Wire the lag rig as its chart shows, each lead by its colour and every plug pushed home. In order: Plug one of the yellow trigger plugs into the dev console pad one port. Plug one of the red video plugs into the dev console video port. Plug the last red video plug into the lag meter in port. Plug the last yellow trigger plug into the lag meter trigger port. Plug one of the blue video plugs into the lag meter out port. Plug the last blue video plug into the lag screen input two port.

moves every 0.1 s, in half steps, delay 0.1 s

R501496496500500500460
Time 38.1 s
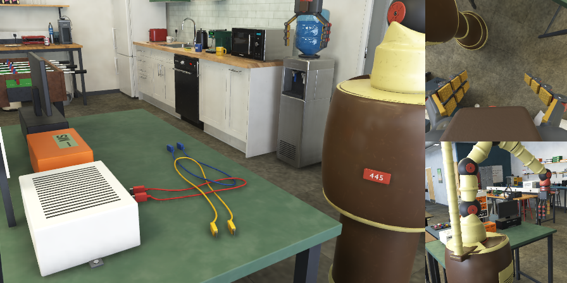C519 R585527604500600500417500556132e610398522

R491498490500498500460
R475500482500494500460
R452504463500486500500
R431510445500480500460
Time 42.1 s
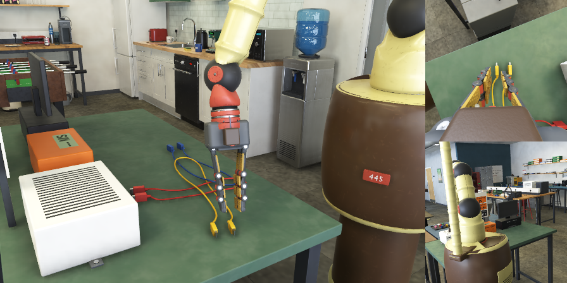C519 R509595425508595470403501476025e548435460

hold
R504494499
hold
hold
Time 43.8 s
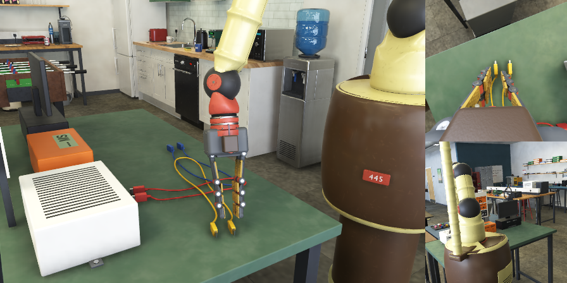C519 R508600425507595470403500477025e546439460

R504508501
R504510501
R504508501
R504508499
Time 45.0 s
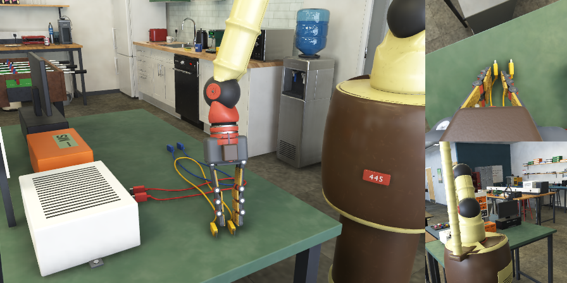C519 R508604425507595470403500477025e544443459

hold
hold
R502496501500500500475
hold
hold
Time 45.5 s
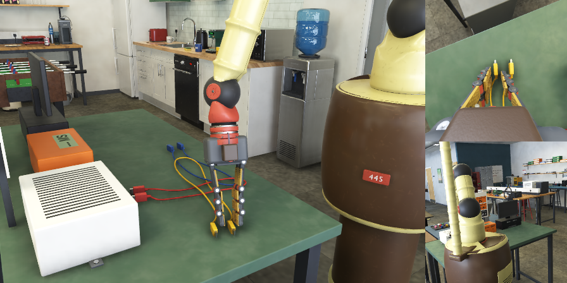C519 R508604425507595470403500477025e544443459

hold
hold
hold
R504498499
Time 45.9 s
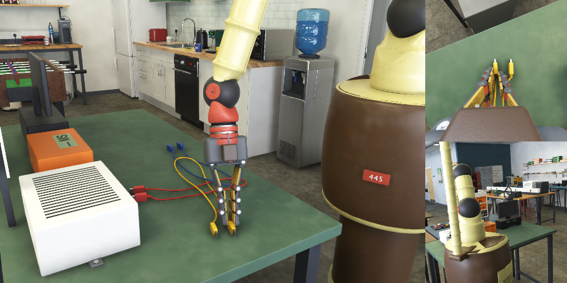C519 R508604425507595470403500477010e544443459

hold
hold
hold
hold
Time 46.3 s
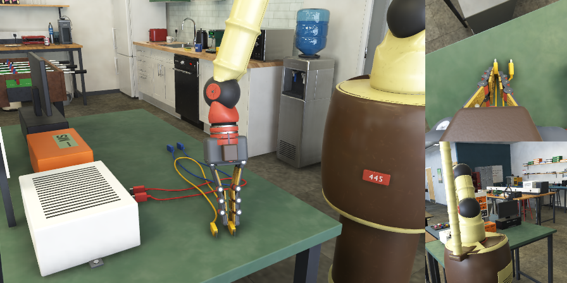C519 R508604425507595470403500477009e544443459

hold
R504498501
hold
hold
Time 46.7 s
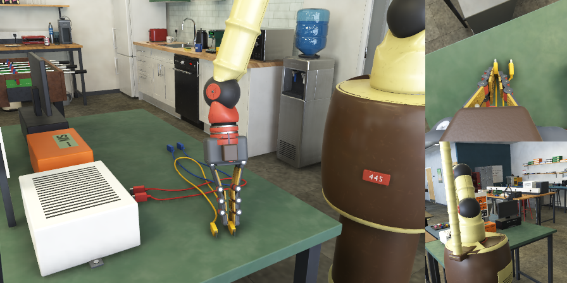C519 R508604425507595470403500477009e544443459

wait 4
R504478501
R504460501501500496500
R501442498509508482500
R498438499519516464500
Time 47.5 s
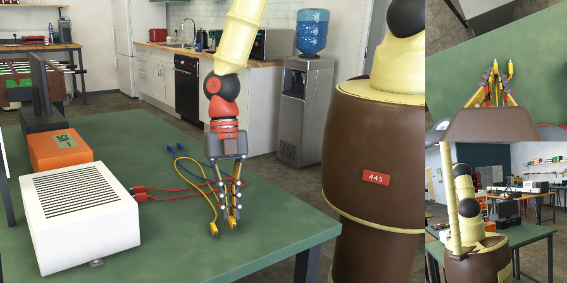C519 R509600425509595470403502477009e545440460

R492452499537520458500
R490470503549520460500
R488482504562516469500
R485484505573514482500
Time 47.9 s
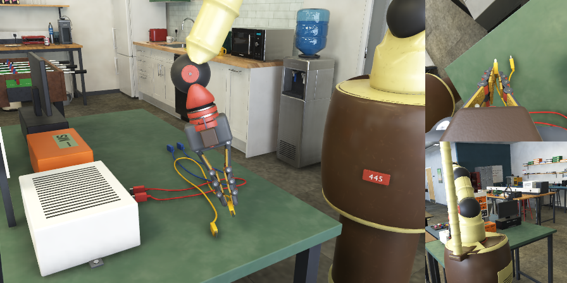C519 R507592426532594492405532496009e540438453

R482486504579510499500
R478492503578506514500
R474496501574502529500
R470498502570500542500
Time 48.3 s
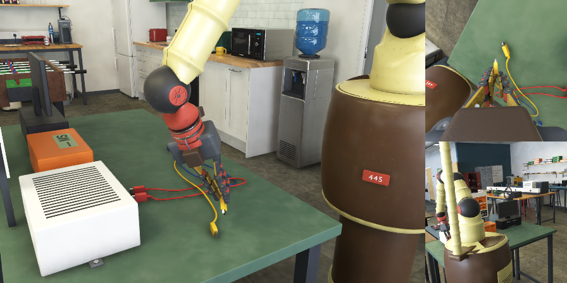C519 R502590426534586537406528519009e538448437

R468500499561496554500
R468502499551494563500
R469504497542492571500
R468504495533490574500
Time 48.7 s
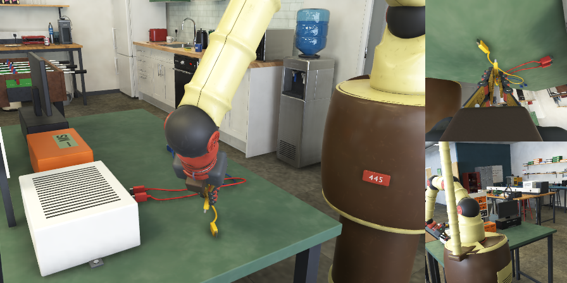C519 R495591426504571570404484521009e543458421

R466504494523490577500
R468504495516488578500
R469506493509486580500
R469508493503482580500
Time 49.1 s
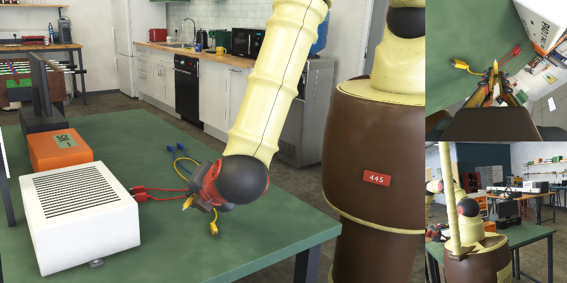C519 R488592425467550580424435509009e550466411

R467508490495480579500
R467510490489478577500
R464512489487476572500
R458516487487476565500
